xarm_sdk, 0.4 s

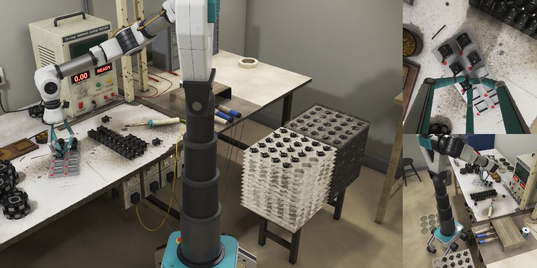R 562 -67 793, -2 -1 -100, -76 65 1, 15, tips 0 -19 199, 3 2 198, -17 10 198. Base. Camera -202 1388 1785, 12 -85 -51, -99 -14 0
arm.set_servo_cartesian([562.0, -66.6, 793.2, 179.4, -1.0, -130.6])
arm.set_gripper_position(72)
arm.move_thumb(0.0, -18.9, 198.7)
arm.move_index(2.9, 1.6, 198.1)
arm.move_middle(-16.7, 9.7, 198.3)
base.move(0.0, 0.0, 0.0)

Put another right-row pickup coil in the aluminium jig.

arm.set_servo_cartesian([561.1, -67.2, 791.3, 179.2, -0.1, -130.6])
arm.set_gripper_position(7)
arm.move_thumb(0.0, -18.4, 198.2)
arm.move_index(2.0, 1.5, 197.6)
arm.move_middle(-15.7, 8.7, 197.8)
base.move(-0.1, 0.2, 0.0)
